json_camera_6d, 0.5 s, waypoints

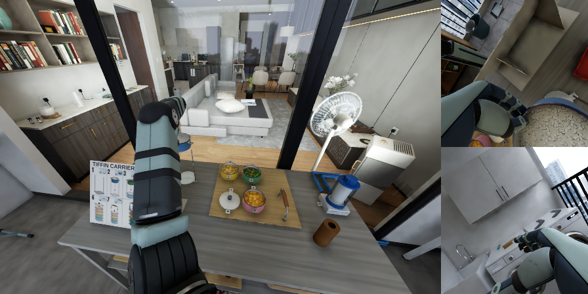R 535 544 -160, 70 -35 62, 71 31 -63, 81, tips 13 -10 103, 18 89 104, 3 90 105, -11 90 102. L -220 -7 734, 13 43 89, 15 -90 41, 1, tips 13 -31 104, 20 -45 105, 6 -44 105, -9 -36 47. Base. Head 56 34. Camera 700, 0 -83 -56
{"right": {"position": [0.535, 0.544, -0.160], "rotation": [-0.023, -0.884, -0.466, 0.713, 0.312, -0.628], "gripper": 0.081, "thumb": [0.013, -0.010, 0.103], "index": [0.018, 0.089, 0.104], "middle": [0.003, 0.090, 0.105], "ring": [-0.011, 0.090, 0.102]}, "left": {"position": [-0.220, -0.007, 0.734], "rotation": [-0.979, -0.082, 0.185, 0.152, -0.901, 0.407], "gripper": 0.001, "thumb": [0.013, -0.031, 0.104], "index": [0.020, -0.045, 0.105], "middle": [0.006, -0.044, 0.105], "ring": [-0.009, -0.036, 0.047]}, "base": [0.000, 0.000, 0.000], "head": [0.981, 0.597]}

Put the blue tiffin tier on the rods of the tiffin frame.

{"right": {"position": [0.534, 0.544, -0.160], "rotation": [-0.025, -0.884, -0.466, 0.713, 0.311, -0.629], "gripper": 0.081, "thumb": [0.013, -0.010, 0.103], "index": [0.018, 0.089, 0.104], "middle": [0.003, 0.090, 0.105], "ring": [-0.011, 0.090, 0.102]}, "left": {"position": [-0.220, 0.017, 0.751], "rotation": [-0.979, -0.077, 0.190, 0.148, -0.905, 0.399], "gripper": 0.000, "thumb": [0.011, -0.041, 0.100], "index": [0.019, -0.042, 0.104], "middle": [0.005, -0.037, 0.101], "ring": [-0.009, -0.035, 0.048]}, "base": [0.000, 0.000, 0.000], "head": [0.981, 0.598]}
